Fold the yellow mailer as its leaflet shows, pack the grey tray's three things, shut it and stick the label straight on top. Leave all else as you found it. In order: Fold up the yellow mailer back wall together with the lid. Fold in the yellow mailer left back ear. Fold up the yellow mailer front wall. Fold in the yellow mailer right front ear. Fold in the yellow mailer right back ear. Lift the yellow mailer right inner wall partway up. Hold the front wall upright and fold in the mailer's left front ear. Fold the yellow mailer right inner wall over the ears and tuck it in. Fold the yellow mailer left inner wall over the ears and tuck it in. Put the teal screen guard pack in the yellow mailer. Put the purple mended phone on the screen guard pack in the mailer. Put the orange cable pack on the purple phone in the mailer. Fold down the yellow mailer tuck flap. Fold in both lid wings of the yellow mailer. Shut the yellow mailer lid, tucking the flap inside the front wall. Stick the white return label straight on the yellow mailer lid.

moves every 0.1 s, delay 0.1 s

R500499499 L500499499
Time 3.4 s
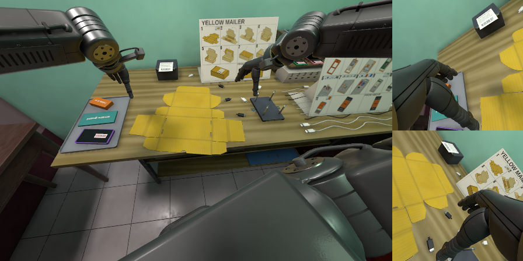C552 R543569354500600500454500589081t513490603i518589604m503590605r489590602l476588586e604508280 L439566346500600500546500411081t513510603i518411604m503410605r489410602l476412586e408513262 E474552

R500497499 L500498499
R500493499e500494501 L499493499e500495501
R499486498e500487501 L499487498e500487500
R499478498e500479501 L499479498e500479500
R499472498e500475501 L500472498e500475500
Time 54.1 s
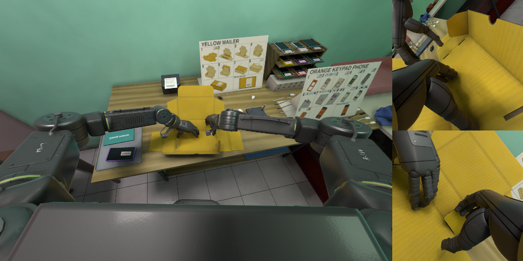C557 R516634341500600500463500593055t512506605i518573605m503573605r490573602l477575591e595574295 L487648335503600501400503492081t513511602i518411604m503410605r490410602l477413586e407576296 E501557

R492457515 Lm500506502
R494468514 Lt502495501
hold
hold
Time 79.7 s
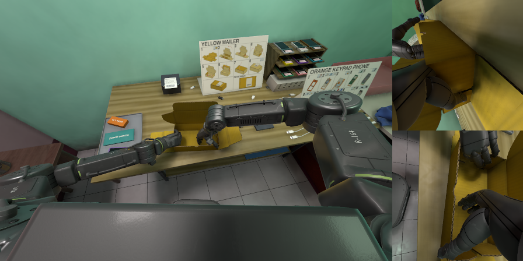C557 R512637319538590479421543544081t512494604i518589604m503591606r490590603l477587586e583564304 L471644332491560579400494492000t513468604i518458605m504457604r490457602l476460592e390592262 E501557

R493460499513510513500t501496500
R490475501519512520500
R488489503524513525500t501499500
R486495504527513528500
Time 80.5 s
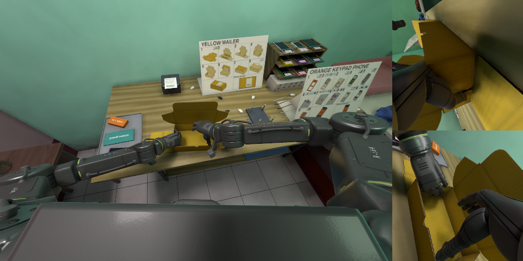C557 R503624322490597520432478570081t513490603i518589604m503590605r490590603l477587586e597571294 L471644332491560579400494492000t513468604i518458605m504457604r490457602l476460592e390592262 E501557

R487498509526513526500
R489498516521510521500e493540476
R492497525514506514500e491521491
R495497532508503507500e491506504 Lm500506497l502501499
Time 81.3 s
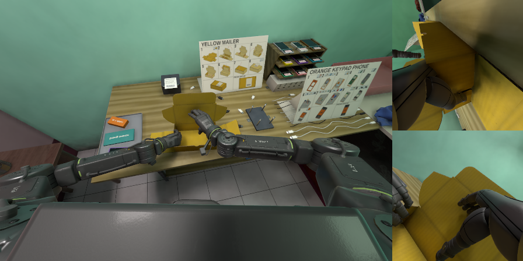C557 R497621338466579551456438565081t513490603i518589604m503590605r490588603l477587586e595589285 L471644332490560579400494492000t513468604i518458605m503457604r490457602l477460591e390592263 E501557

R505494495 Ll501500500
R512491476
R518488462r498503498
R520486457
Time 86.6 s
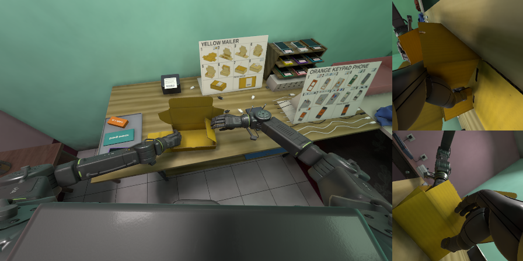C557 R523632338431571515427435479053t513506605i518570606m504573606r490573602l477575591e599595274 L470644332490560579400494492000t514466604i518456606m504458605r490459601l477460591e390592262 E501557

Ri500505500
hold
Ri500504499
R495500499 Lt500474486i497524487
R488500499
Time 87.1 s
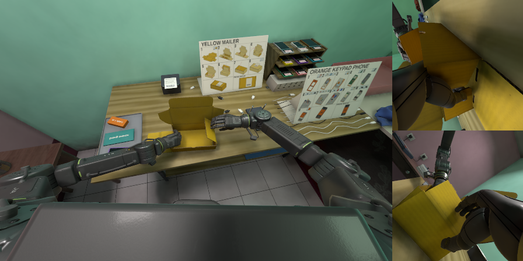C557 R523632338432571515427435479054t513506605i517573606m504573606r490573602l477575591e599595274 L470644332490560579400494492000t514466604i518456606m504458605r490459601l477460591e390592262 E501557

R486500498
R489500499
Ri501501500
hold
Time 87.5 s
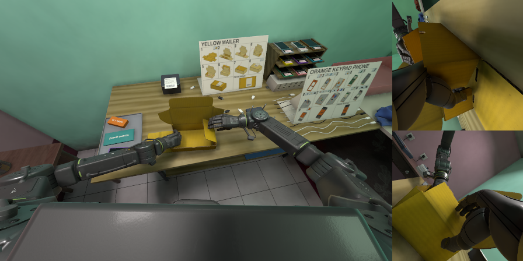C557 R520632337432571515427435479055t513506605i517575605m504573606r490573602l477575591e598596275 L470644332490560579400494492000t514467604i518457606m504458605r490459601l477460591e390592262 E501557

Ri501500500
Ri501499500
R498501499500501497500t500502500i500497500m500496500r500497500l500495501
R491506499501503487500t500503500i500494500m500495500r500495500l500493501e506489506
R485512499501506477500e508481512
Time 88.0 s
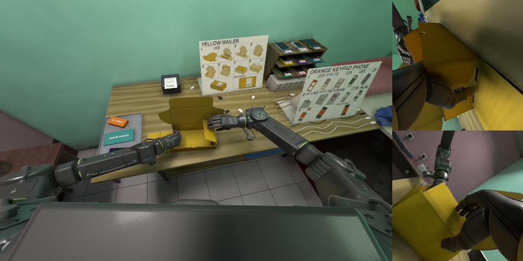C557 R519632337432572515427435479055t513506605i518575605m504573606r490573602l477574591e598596275 L470644332490560579400494492000t514467604i518457606m504458605r490459601l477460591e390592262 E501557

R485515499502507471500t500503499i500494500m500495499r500495500l500496500
R490516500504507469500t500503499i500494500m500494499r500495500l500497500
R494516500505507470500t500504500i500499501m500495500r500495500l500497500
R497516500505507470500t500506500i500497500m500499500r500496500l500497500 L500501499
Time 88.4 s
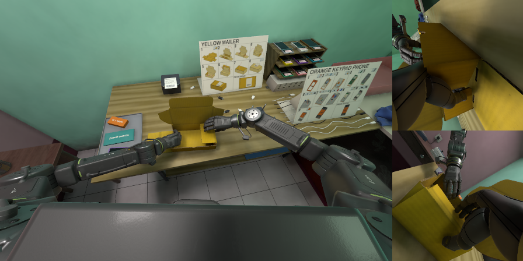C557 R516637338456587521410459483045t513510604i518569605m504566605r490567602l477567592e600589280 L470644332490560579400494492000t514467604i518457606m504458605r490459601l477460591e390592262 E501557

R498515500505507472500t500507500
R499513501505506473500t500507499i500495499m500498499r500497500l500497500 Lt499474487i497524487m500504499
R500512501505505476500t501507500i500495500m500497500r500497500l500497500
R501510501505504480500t501507499i500495500m500496500r500496500l500497500
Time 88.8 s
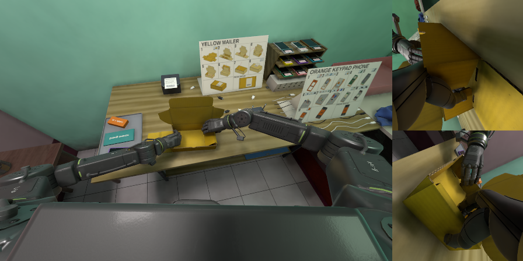C557 R516642338488595529401491489038t512515604i518566605m504565605r490563602l477564592e600580287 L470644332490560579400494492000t513467604i518457606m504458605r490459601l477460591e390592262 E501557

R502508501505503486500t501508499i500495500m500497500l500497500
R504505500t501509499i500495500m500496500r500497500l500497500
R503504500502501496500t501510499i500495500m500496500r500497500l500497500 Lm500504498r500500501
Rt501511498i500494499m500496499l500497500
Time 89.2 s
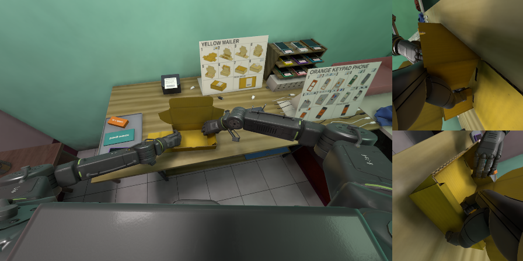C557 R517644338506594534401509492029t513520604i518561605m504561605r490559602l477560592e597578291 L470644332490560579400494492000t513467604i518457606m503458605r490459601l477460591e390592263 E501557

Rt502511498i500492499m500495499r500498500
Rt502512497 Lm501505497r500504498
R502503500t502513497i499492499m500495499
Rt502514496
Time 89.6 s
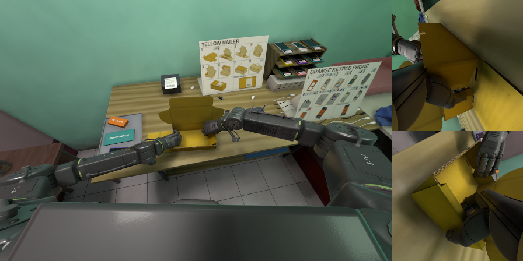C557 R517644338507593535401511493026t512521604i518560605m504559605r490556602l477558592e597578291 L470644332490560579400494492000t513467604i518457606m503458605r490459602l477460591e390592263 E501557

R503503500t502515495i499492498m500495498
R505503500500499500500t502516495i500491498 Li497524486m500503498
R505503500
Rt503517495i500489498m500493498
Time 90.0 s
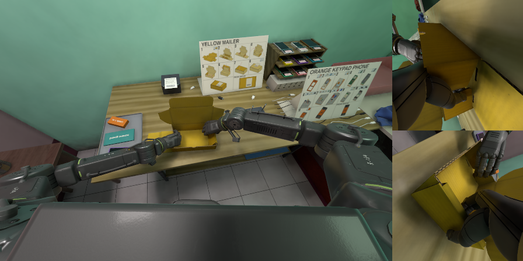C557 R518644338507593535401510492024t512523603i517560605m503559605r490556602l477557592e598578290 L470644332490560579400494492000t513467604i518457606m504458605r489460602l477460591e390592263 E501557

R504502500
Rt503518494i500487497m500492497r500499500
hold
Rt503519493i500485497m500491497
R504503500501500501500t503520493r500495498
R505503498507497507500t503521492i499485496m501490497
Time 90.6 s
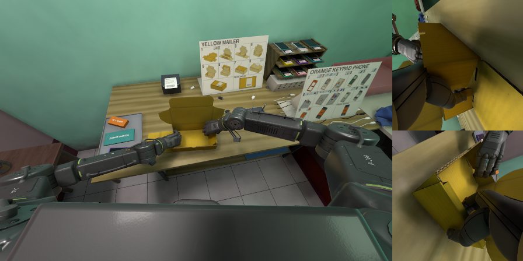C557 R518644338506593535401510491023t513524603i518560605m503559605r490556603l477557592e598578290 L471644332490560579400494492000t513467604i518457606m504458605r489460602l477460591e390592262 E501557

R507502497512494513500t503522492i499484496
R507502497512495512500
Rt504524491i500481495m500488496l500498500
Ri500480494l500496500
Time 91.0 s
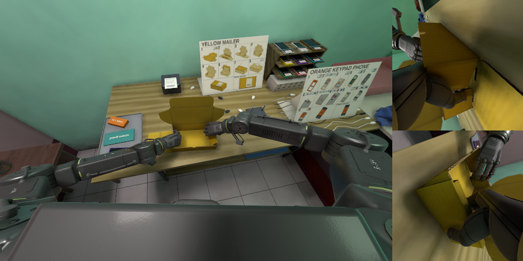C557 R519644338494589545401500487021t512526603i517560605m504558605r490554602l477557592e603579285 L470644332490560579400494492000t513467604i518457606m504458605r489460602l477460591e390592262 E501557

hold
hold
hold
R502498501494501498500e497494507
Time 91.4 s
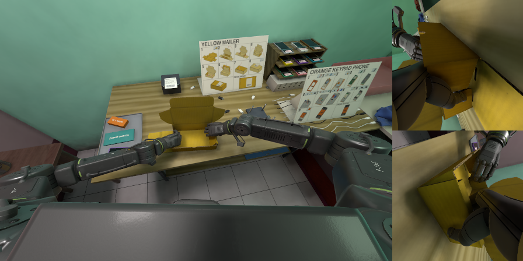C557 R519644338493588547401499487020t513526603i519560605m503557605r490554601l477554592e603579285 L471644332490560579400494492000t513467604i518457606m504458605r489460602l477460591e390592262 E501557

R501495501489501496500
R501495501
R500496501494501498500
Rt502517495i498485496m501491497r500499500
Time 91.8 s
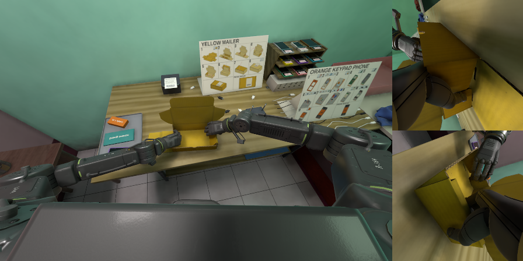C557 R519643338496592539401501487020t513525603i519559605m503557605r490553601l477553592e601577287 L470644332490560579400494492000t513467604i518458605m504458605r489460602l477460591e390592262 E501557

Rt502516495i498486496
Rr500500501
Rt502520493i499485496m500491496r500499500
Rt503523491i500484495m500490496
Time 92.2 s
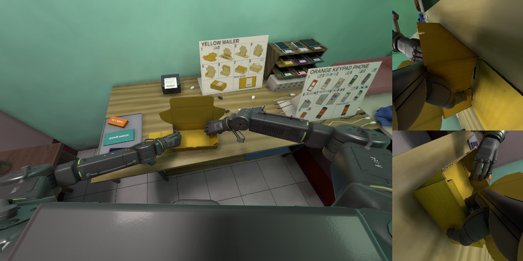C557 R519643338497593537401502488021t513524604i517558605m504556605r490553602l477553592e601577288 L470644332490560579400494492000t513468604i518458605m504458605r489460602l477460591e390592262 E501557

Rt503526489i500482494m500489495r500498499
R501499498505500500500r500498500
R501499497515500501500t504527489i499481494m501488495l500498500
R500499496518500502500
